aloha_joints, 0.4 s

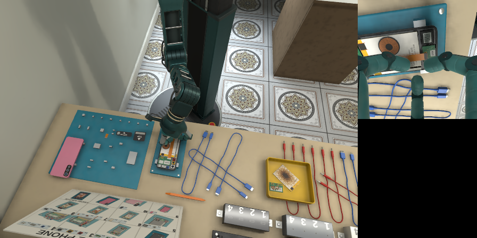R joints -58 10 107 -31 -94 -132, 321 290 46, -4 -1 -100, -100 -2 4, 23, tips 0 -20 136, 16 9 136, -17 10 137. Torso joints 650. Base. Camera 546 582 860, -31 -37 -88, -75 67 -1
[-1.016, 0.173, 1.875, -0.545, -1.645, -2.298, 0.15, 0.000, -0.020, 0.136, 0.016, 0.009, 0.136, -0.017, 0.010, 0.137, 0.650, 0.000, 0.000, 0.000]

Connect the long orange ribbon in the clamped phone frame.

[-0.997, 0.181, 1.886, -0.477, -1.564, -2.389, 0.16, 0.000, -0.019, 0.136, 0.017, 0.010, 0.136, -0.017, 0.009, 0.137, 0.650, 0.000, 0.000, 0.000]
